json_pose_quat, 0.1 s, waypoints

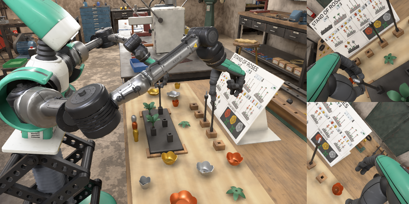R 650 -236 278, 0 0 -100, 94 33 0, 66, tips 15 8 124, 23 88 125, 6 89 125, -10 40 66, -22 39 59. L 493 121 185, 1 0 -100, -100 -2 -1, 10, tips 15 -35 124, 24 -59 125, 6 -60 125, -10 -43 56, -22 -42 51. Base. Camera 360 -895 598, 9 89 -44, 99 -12 -4
{"right": {"position": [0.650, -0.236, 0.278], "rotation": [0.000, 0.580, 0.815, 0.002], "gripper": 0.066, "thumb": [0.015, 0.008, 0.124], "index": [0.023, 0.088, 0.125], "middle": [0.006, 0.089, 0.125], "ring": [-0.010, 0.040, 0.066], "little": [-0.022, 0.039, 0.059]}, "left": {"position": [0.493, 0.121, 0.185], "rotation": [0.000, -0.713, 0.701, -0.003], "gripper": 0.010, "thumb": [0.015, -0.035, 0.124], "index": [0.024, -0.059, 0.125], "middle": [0.006, -0.060, 0.125], "ring": [-0.010, -0.043, 0.056], "little": [-0.022, -0.042, 0.051]}, "base": [0.000, 0.000, 0.000]}

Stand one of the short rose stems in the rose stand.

{"right": {"position": [0.659, -0.183, 0.287], "rotation": [0.000, 0.618, 0.786, 0.002], "gripper": 0.042, "thumb": [0.015, 0.021, 0.124], "index": [0.023, 0.076, 0.125], "middle": [0.006, 0.077, 0.125], "little": [-0.021, 0.039, 0.059]}, "left": {"position": [0.492, 0.122, 0.207], "rotation": [0.004, -0.714, 0.701, -0.001], "gripper": 0.018, "thumb": [0.015, -0.029, 0.124], "index": [0.024, -0.064, 0.125], "middle": [0.006, -0.065, 0.125], "ring": [-0.010, -0.042, 0.058], "little": [-0.022, -0.042, 0.052]}}
